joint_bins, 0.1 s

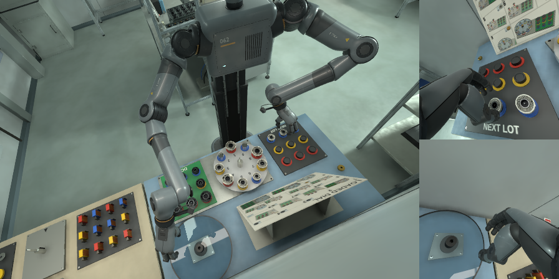R joints 34 49 -33 67 33 -55 47, 696 -450 123, 0 1 -100, 90 -43 -1, 46, tips 16 16 124, 26 77 124, 6 78 125, -13 40 66. L joints 53 56 -102 130 -165 93 -42, 296 175 27, 1 -1 -100, -82 -57 0, 46, tips 17 -15 123, 26 -77 124, 6 -78 125, -13 -40 66. Torso joints 849. Base. Camera 829 -240 932, -55 2 -83, 24 96 -14

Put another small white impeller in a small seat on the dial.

128 128 128 129 128 128 128 121 128 128 128 128 128 128 128 128 128 128 128 128 129 128 126 128 128 127 129 123 128 128 128 128 128 128 128 128 128 128 128 128 128 128 128 128
